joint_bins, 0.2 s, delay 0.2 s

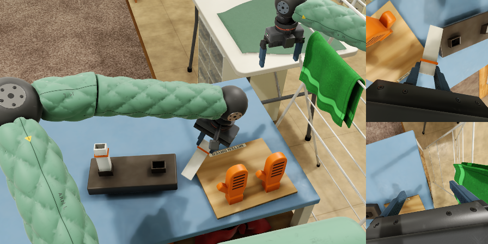R joints 118 49 -109 87 -73 93 -145, 852 -371 220, 0 0 -100, 0 -100 0, 110. L joints 123 19 -110 116 102 -82 -131, 624 -53 145, 22 20 -95, 64 71 30, 34. Torso joints 457. Camera -79 183 1010, 68 -16 -72, -25 -97 -2

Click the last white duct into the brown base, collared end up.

128 128 128 128 128 128 128 255 133 153 125 150 81 141 171 49 128
